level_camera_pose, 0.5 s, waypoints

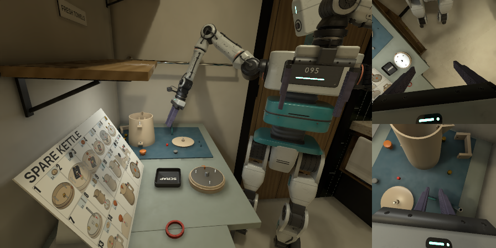R -89 385 1021, -38 92 -12, -30 0 95, 31. L 359 123 503, 0 100 0, 92 0 -40, 128. Base. Camera 1261, 2 35 94, 100 -5 0
R478596505462592488470500595031 L590531376500600500592500460128 B500500500

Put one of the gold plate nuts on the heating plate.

R451599512462590479452500588031
